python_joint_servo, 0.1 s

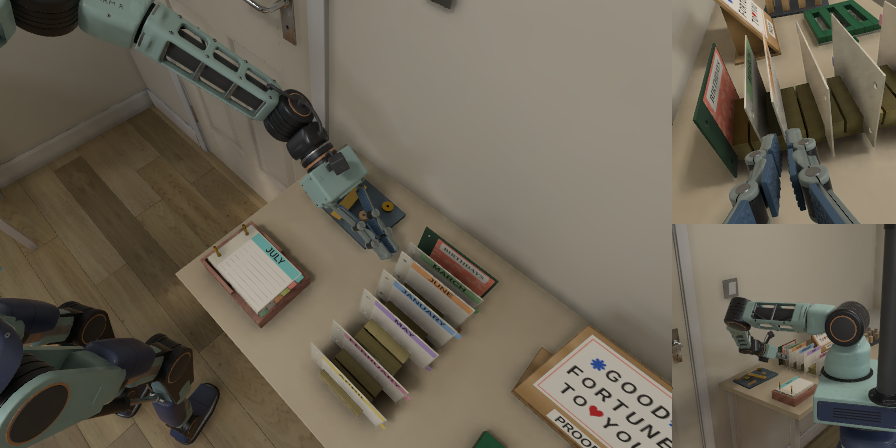R joints 8 87 -49 74 -18 34 -68, 382 -561 83, -37 -78 -50, -91 41 4, 8. Torso joints 423. Base. Camera 56 -579 676, 49 17 -86, 35 -94 2
arm.servo_j([0.144, 1.524, -0.854, 1.291, -0.323, 0.589, -1.186])
arm.gripper.move(0.008)
torso.move(0.423)
base.move(0.000, 0.000, 0.000)

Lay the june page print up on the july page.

arm.servo_j([0.145, 1.525, -0.858, 1.298, -0.319, 0.571, -1.173])
arm.gripper.move(0.009)
